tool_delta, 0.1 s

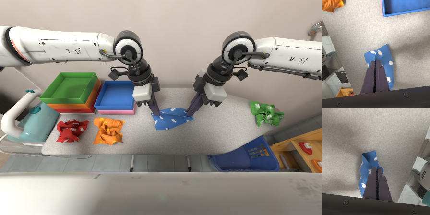R 122 380 245, -23 97 -7, 1 -7 -100, 2. L -21 380 245, 22 97 -7, 1 7 100, 2. Base. Head 0 55. Camera 1341, 0 82 57, 100 0 0

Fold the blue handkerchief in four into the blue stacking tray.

R505478519494500501502 L505522519506500500498 B500500500 E500500
